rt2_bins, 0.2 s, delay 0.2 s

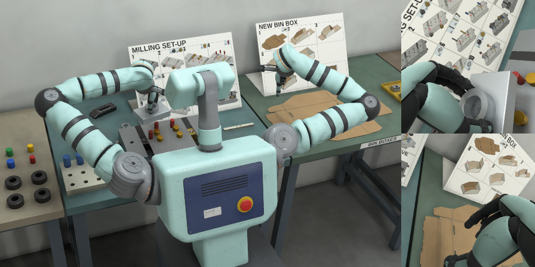R 420 -391 201, 0 0 -100, 81 -59 0, 29, tips 13 11 104, 13 68 105, 5 36 62. L 506 52 161, 0 1 -100, -88 48 0, 40, tips 14 -11 105, 20 -64 105, 5 -64 105. Base. Camera -892 449 1135, 74 -31 -60, -36 -93 4

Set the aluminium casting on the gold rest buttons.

0 128 128 128 128 128 128 163 128 128 128 128 128 128 128 128 128 119 115 116 129 128 114 175 128 128 128 128 128 128 128 128 128 128 128 128
